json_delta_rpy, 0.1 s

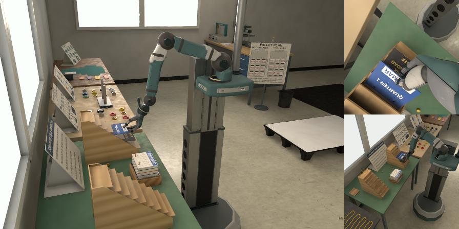R -65 -555 994, -10 -92 -37, -4 38 -92, 0, tips 16 41 123, 21 54 124, 4 54 125. Base. Camera 1537 -814 1750, -87 31 -38, 32 95 2

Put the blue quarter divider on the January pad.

{"arm": {"position": {"x": -0.4, "y": 9.2, "z": 0.4}, "rotation": {"roll": -2.9, "pitch": 0.6, "yaw": -0.3}}}
